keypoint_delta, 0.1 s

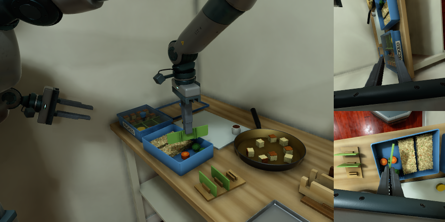R 35 388 703, 0 100 0, -30 0 96, 3. L -338 355 840, 82 45 37, -39 89 -22, 30. Base. Camera 512, -4 41 91, 100 9 0

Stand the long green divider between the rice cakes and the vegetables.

R475504525503500506496500493 L500500500 B500500500
